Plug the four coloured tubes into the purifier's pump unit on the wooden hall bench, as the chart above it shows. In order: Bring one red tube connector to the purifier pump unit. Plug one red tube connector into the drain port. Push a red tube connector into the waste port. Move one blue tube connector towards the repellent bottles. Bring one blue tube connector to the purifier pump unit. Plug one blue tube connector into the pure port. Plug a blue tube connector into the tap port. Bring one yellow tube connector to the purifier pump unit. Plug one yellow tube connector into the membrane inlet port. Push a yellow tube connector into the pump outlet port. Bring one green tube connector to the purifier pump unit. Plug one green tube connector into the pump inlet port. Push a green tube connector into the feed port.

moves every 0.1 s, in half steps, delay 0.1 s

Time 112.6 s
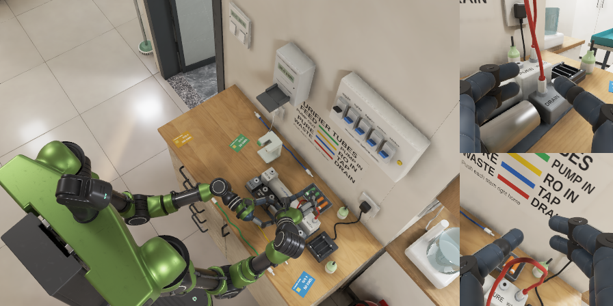C561 R568843404561525576572442461026t500478645i512521646m488521646e497888338 L543881401599509487487509401035t500527645i512475646m488475646e407892406

R496498647469498476500 L481458629494482527500
R497504643469498476500 L486462635494482529500
R496510635467496475500 L487462640494482529500
R500524621465496475500 L489462640496480530500
R502540605463496477500 L489462640496480532500
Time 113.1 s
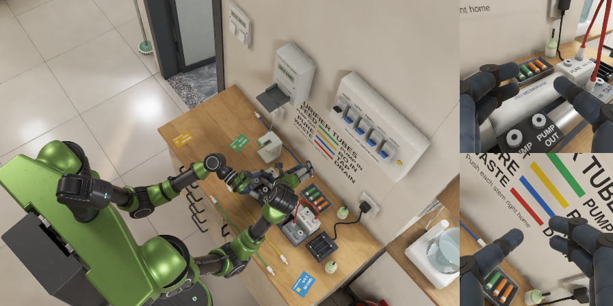C561 R568845432564531571561424478026t500478645i512521646m488521646e500882356 L540874427596527498498503400034t500527645i512475646m488475646e412889414

R507556586460496480500 L489462640496480532500
R509570568458494484500 L489462640494480531500
R511586550457494486500 L491462640494480531500
R515598538457494488500 L491462640494480529500
R516608528455494490500 L498468635496480530500
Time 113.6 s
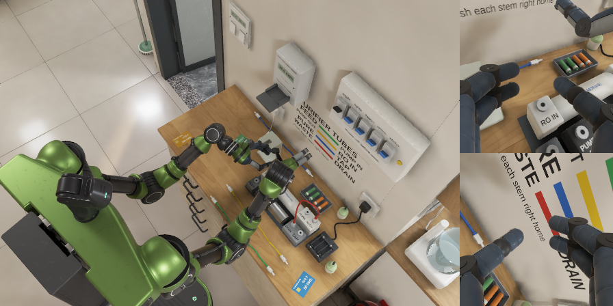C561 R571860446565542563552415503026t500478645i512521646m488521646e497879365 L538867456588547509510500401034t500527645i512475646m488475646e422881428

R519612521454494494500 L507480624496482528500
R518614517454494500500 L535508596497486520500
R518614515453494504500 L560532565498492512500
R515614512456494510500 L554536534
R511612510461496517500 L534522515
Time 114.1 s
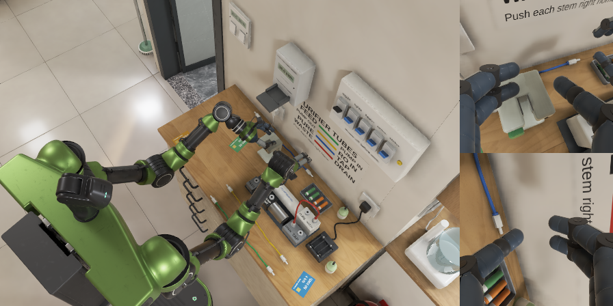C561 R575883450563560550551420531026t500478645i512521646m488521646e497876370 L545869474580559515519499402034t500527645i512475646m488475646e432869438

R505608505467498524500
R502594502472500526500
R498566500481500522500
R498536498
hold
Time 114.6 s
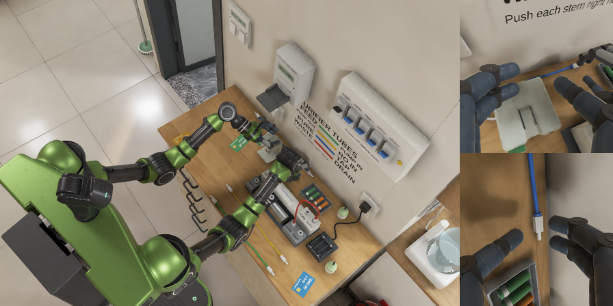C561 R576901450553576538561435545026t500478645i512521646m488521646e501870374 L547871475580559515519500402034t500527645i512475646m488475646e432868438

hold
hold
hold
Rt500519497i500517500m500517500
Rt500523494i500518501m500518501
Rt500523493i500518500m500518500
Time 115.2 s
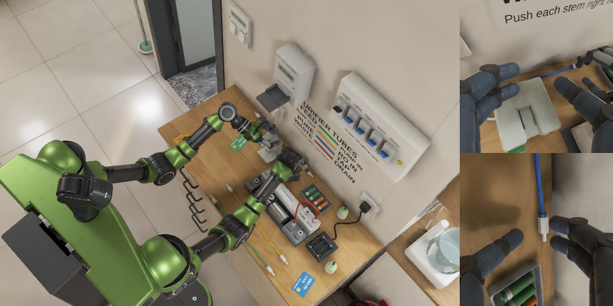C561 R576902450552576538562436545024t500486645i512528647m488528647e501870374 L547871475580559515519500402034t500527645i512475646m488475646e432868438

Rt500514495i500513500m500513500
Rt500507497
hold
hold
hold
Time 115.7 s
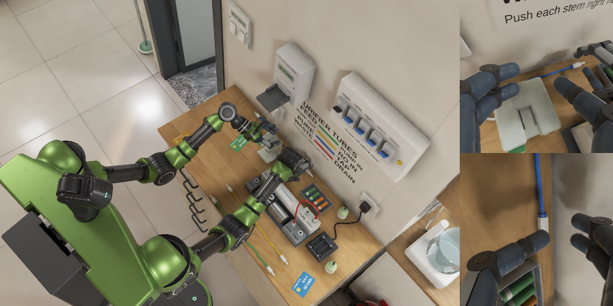C561 R576902450552576538562435545022t500505638i512544647m488544647e501870374 L547871475580559515519500402034t500527645i512475646m488475646e432868438

hold
R502504500499500504500 L498506498
R506510501501502506500 L501514496
R510516501501502510500 L501520494
R510518499498502512500 L501522494
R510518499496502514500 L501524494
R508518501492502515500 L501522496
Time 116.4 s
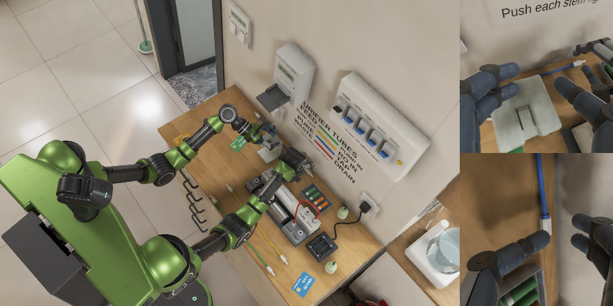C561 R577904450548579537566439545022t500505638i512544647m488544647e505867375 L548874474580559515519500402034t500527645i512475646m488475646e432869437

R506520501485500518500 L501516496
R506520503481500522500
R504520503476498525500
R502518500476498525500
R498512498481498520500 Lm500500501
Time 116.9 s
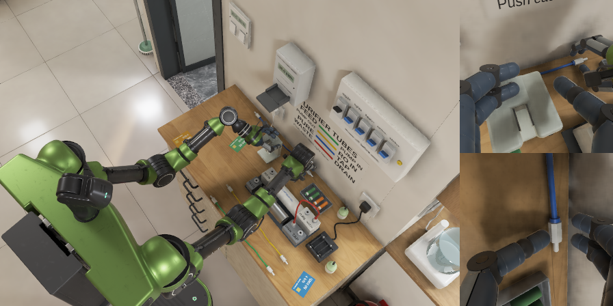C561 R579909451536589528573454551022t500505638i512544647m488544647e512853382 L548876474580558516519500402035t500527645i512475646m488475646e432870436

hold
hold
Rt500497502
Rt500495504
Rt500493505
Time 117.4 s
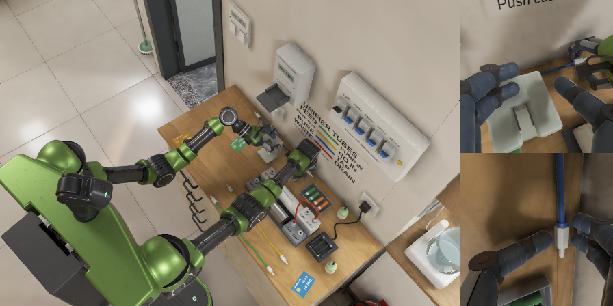C561 R579910451530593522575463554020t500507636i512544647m488544647e515846385 L548876474580558516519500402034t500527645i512475646m488475647e432870436

Rt500492506
Rt500491506
R497502495t500490505
hold
Rt500490504
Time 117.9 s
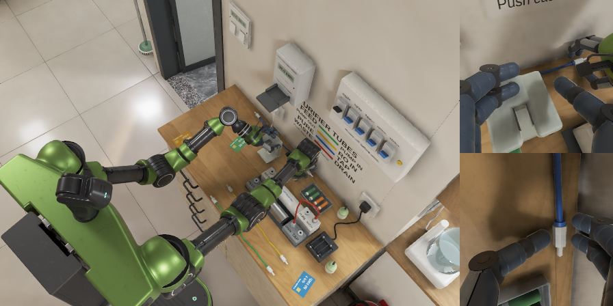C561 R579910451531593522575462554022t500505638i512544647m488544647e515846385 L548876474580558516519500402034t500527645i512475646m488475647e432870436

Rt500490503
R497506495t500491502m500501499 Lm500499500
Rt500493503
Rt500496503
R497504495t500491505i500492500m500491500
Rt500488506i500485500m500486500
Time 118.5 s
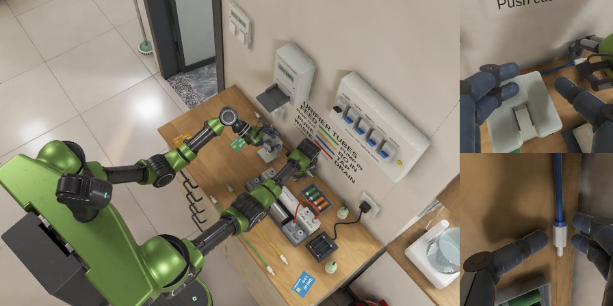C561 R579910451530593522575462554023t500503637i512543647m488543646e515846385 L548876474580558516519500402035t500527645i512475646m488475646e432870436

Rt500485507i500485500
Rt500483508i500486500
Rt500482508i500488500
Rt500482508i500491499
Ri500487498 Lm500500501
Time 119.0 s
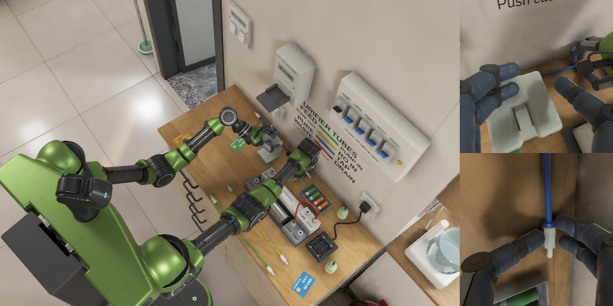C561 R579909451531592523575462554012t500499639i512526648m488530646e515846385 L548876474580558516519500402035t500527645i512475646m488475646e432870436

Rt500485507i500485497
Rt500486506i500484496
Rt500489506i500484495
Rt500492505i500484494
Rt500495504i500485494
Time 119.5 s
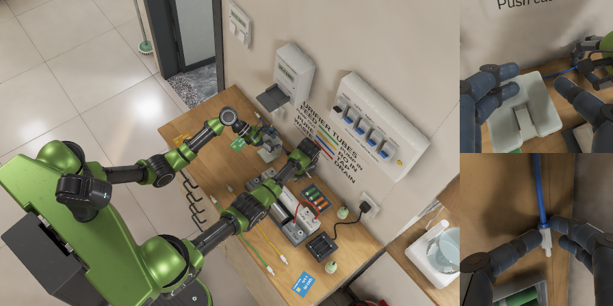C561 R579908451531592523575462554011t500497640i512521647m488530646e515846385 L548876474580558516519500402034t500527645i512475646m488475647e432870436

Rt500497503i500486495
Rt500499502i500487495
Rt500500501
Rt500489506i500498500m500497501
R497508495i500498500m500496501 L500500500
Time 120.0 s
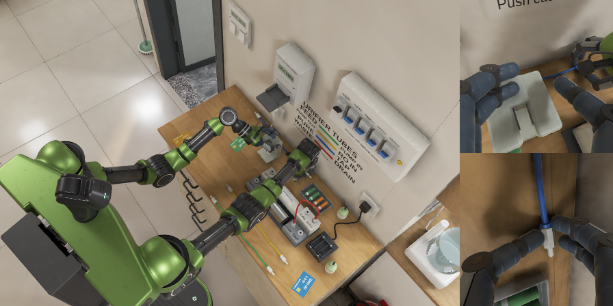C561 R579909451531592522575462554010t500499640i512524647m488530646e515846385 L548876474580558516519500402035t500527645i512475646m488475647e432870437

R497504495 L502496500
R495504495i500497499m500495500 Lm500500499
R495502495t500489505m500494500
R495500495m500494500
R495498495t500496503i500493498m500496499
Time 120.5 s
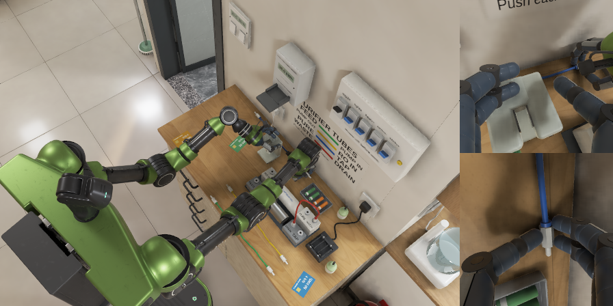C561 R579908451531593522575462554010t500497641i512524647m488524647e515846385 L548876474579559515519500402034t500527645i512475646m488475646e432869437

R495498495t500507497i500486495m500490496
R495498495t500516491i500480493m500484494
Rt500518489i500480493m500483494
Rt500516490i500482494m500485495
Rt500511494i500487496m500490497
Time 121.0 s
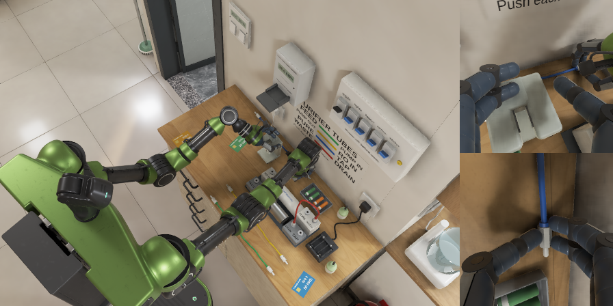C561 R579908450530593522576463554006t500498641i512521646m488521646e515847385 L549876474580559515519500402035t500527645i512475646m488475646e432869437

hold
hold
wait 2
R495496495
hold
hold
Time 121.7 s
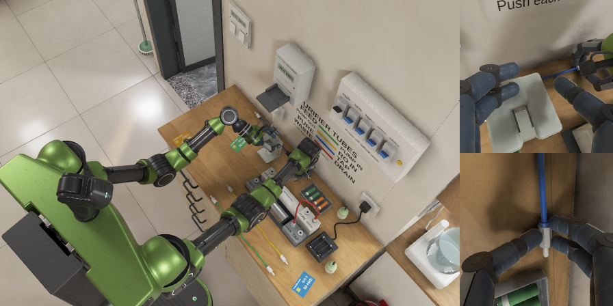C561 R579908450530593522576463554007t500498641i512521647m488522646e515847385 L548876474580559515519500402035t500527645i512475646m488475646e432869437

hold
hold
R500484502508502489500 L498500500
R502472502517502480500 L498502500
R498466498524502473500 L496502499
R495466489528502470500t500513493i500486496m500489497
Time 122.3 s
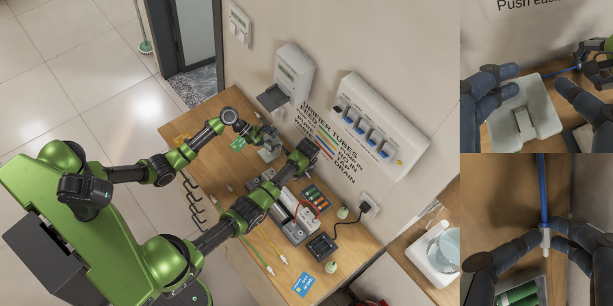C561 R579905451536590526573456551007t500498641i512521647m488522646e511855381 L549876474580559515519500402034t500527645i512475646m488475646e432869437

R501460480529500468500
R512450473529500466500t500515491i500483495m500487496
R525434461525500465500t500514492i500484495 Lm500500501
R533424450521500466500t500511494i500486496m500489497
R538414445516500468500
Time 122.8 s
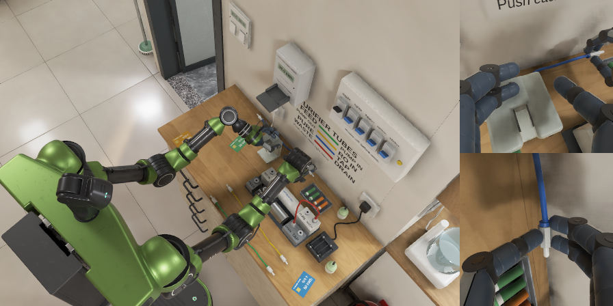C561 R582896446554573541561432541006t500498641i512521647m488522646e504871371 L548876474580559515519500402034t500527645i512475646m488475646e432869437

R538412441516500470500
R538408441514502472500i500486495
R536408442514502474500 Lm500499500
R534404446516502472500t500512493
R529404451520500468500
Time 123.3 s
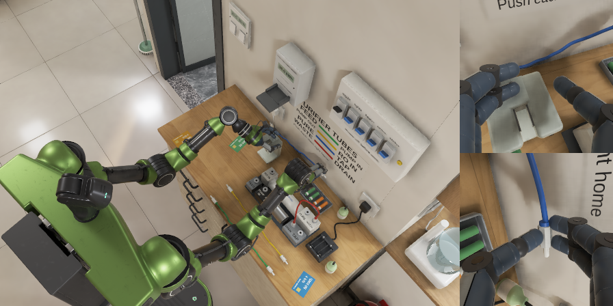C561 R590878435567556548546417532006t500498641i512521647m488522647e504875364 L548876474580559515519500402034t500527645i512475646m488475647e432869437

R522400459525500465500
R513400467525500463500
R505426478520500472500
R502456488
hold
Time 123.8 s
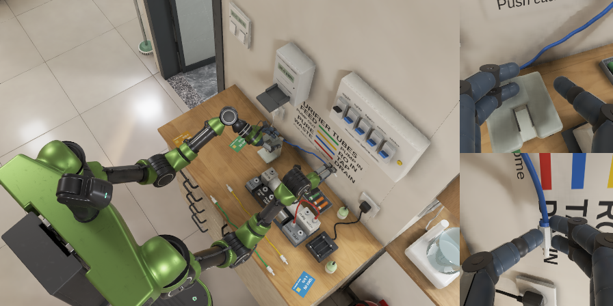C561 R594860428577533555527406519006t500498641i512521647m488522647e503878360 L548876474580559515519500402035t500527645i512475646m488475646e432869437

hold
hold
Lm500499501
hold
hold
R498498502
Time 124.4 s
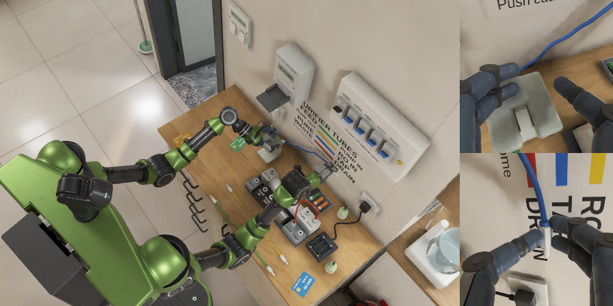C561 R595858428577531555526405518006t500498641i512521647m488522647e503878359 L548876474580559515519500402034t500527645i512475646m488475647e432869437

R498500502
hold
hold
hold
R498498500
hold
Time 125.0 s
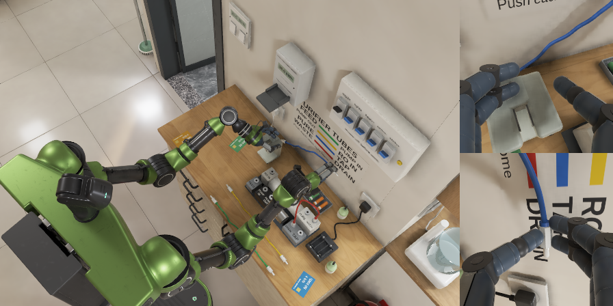C561 R595859428577531555526405518006t500498641i512521647m488522647e503878359 L548876474580559516519500402034t500527645i512475646m488475647e432869437

Lm500498500
hold
hold
hold
L498500500
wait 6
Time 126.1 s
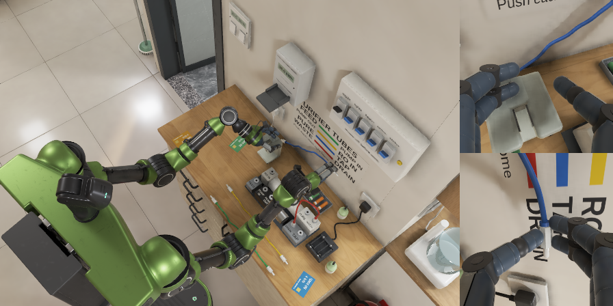C561 R595859428577531555526405518006t500499641i512521647m488522647e503878359 L548876474580559515519500402035t500527645i512475646m488475646e432869437

hold
hold
Lm500499501
hold
hold
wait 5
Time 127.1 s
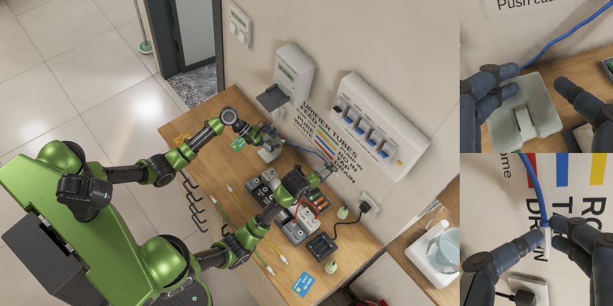C561 R595859428577531555526405518006t500499641i512521647m488522647e503878359 L548876474580559516519500402034t500527645i512475646m488475647e432869437

hold
hold
hold
hold
hold
Lm500498500
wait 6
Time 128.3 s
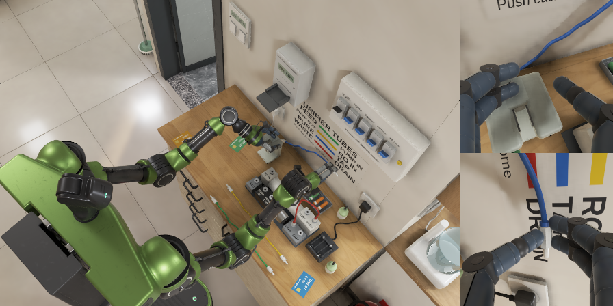C561 R595859428577531555526405518006t500499641i512521647m488522647e503878359 L548876474580559515519500402035t500527645i512475646m488475646e432869437

hold
Lm500498501
hold
hold
Lm500499501
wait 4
Ri500487496m500489496
hold
hold
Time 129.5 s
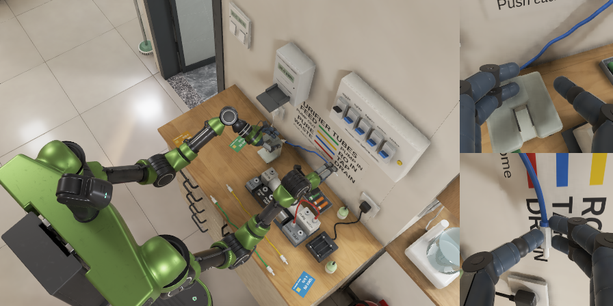C561 R595859428577531555526405518006t500499641i512521647m488522647e503878359 L548876474580559516519500402034t500527645i512475646m488475647e432869437

hold
hold
hold
hold
hold
hold
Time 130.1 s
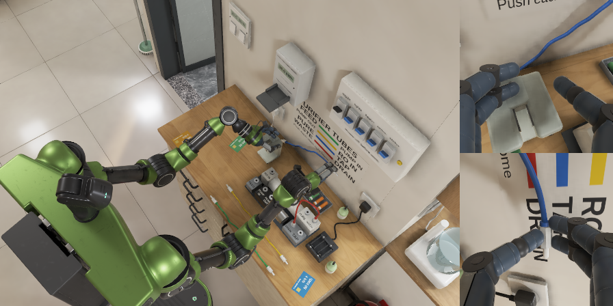C561 R595859428577531555526405518006t500499641i512521647m488522646e503878359 L548876474580559516519500402034t500527645i512475646m488475647e432869437

hold
Lm500498500
hold
hold
hold
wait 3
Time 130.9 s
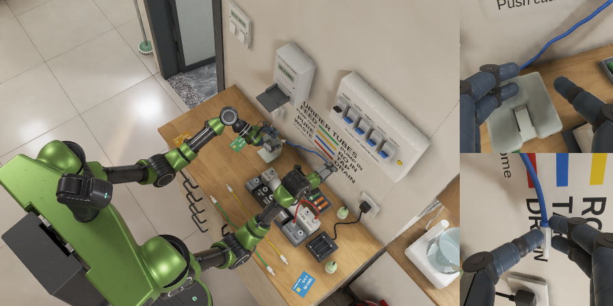C561 R595859428577531555526405518005t500499641i512521647m488522646e503878359 L548876474580559515519500402035t500527645i512475646m488475646e432869437

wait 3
Lm500498501
hold
hold
Lm500499501
Rt500512493
hold
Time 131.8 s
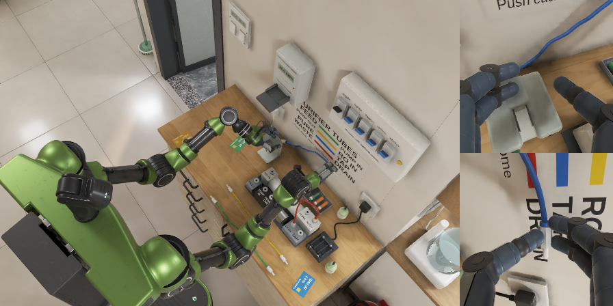C561 R595859428577531555526405518005t500499641i512521647m488522646e503878359 L548876474580559515519500402035t500527645i512475646m488475647e432869437

hold
hold
hold
R497464495508500487500 L483464490
R495430491517500476500 L467436473500500498500
